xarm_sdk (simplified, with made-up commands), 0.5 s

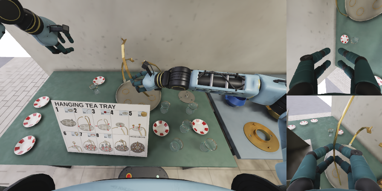R 495 39 269, 44 74 -50, 88 -46 10, 0, tips 19 -7 130, 19 6 131, -19 6 131, -19 -7 130. L 580 329 407, 65 0 -76, -76 0 -65, 17, tips 19 17 131, 19 -17 131, -19 -17 131, -19 17 131. Base. Head 0 52. Camera 129 1 634, 61 0 -79, 0 -100 0
right.set_servo_cartesian([494.7, 38.7, 269.2, 168.6, -59.2, 72.4])
right.set_gripper_position(0)
right.move_thumb(18.6, -7.1, 130.1)
right.move_index(18.6, 6.1, 131.1)
right.move_middle(-18.6, 6.0, 131.1)
right.move_ring(-18.6, -7.2, 130.4)
left.set_servo_cartesian([580.1, 328.9, 406.9, -139.8, 0.1, -90.2])
left.set_gripper_position(132)
left.move_thumb(18.6, 16.5, 131.2)
left.move_index(18.6, -17.1, 131.3)
left.move_middle(-18.6, -16.6, 131.3)
left.move_ring(-18.6, 16.7, 131.4)
base.move(0.0, 0.0, 0.0)
head.move(0.0, 52.1)

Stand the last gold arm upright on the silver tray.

right.set_servo_cartesian([461.7, 75.3, 212.2, 261.8, -80.1, -9.1])
right.move_thumb(18.8, 15.0, 117.5)
right.move_index(18.6, -30.9, 100.7)
right.move_middle(-18.6, -31.0, 100.1)
right.move_ring(-18.6, 27.7, 103.8)
left.set_servo_cartesian([580.0, 328.9, 406.9, -139.8, 0.2, -90.2])
left.move_thumb(18.6, 17.4, 131.1)
left.move_ring(-18.6, 16.7, 131.5)
base.move(-0.1, -0.2, 0.0)
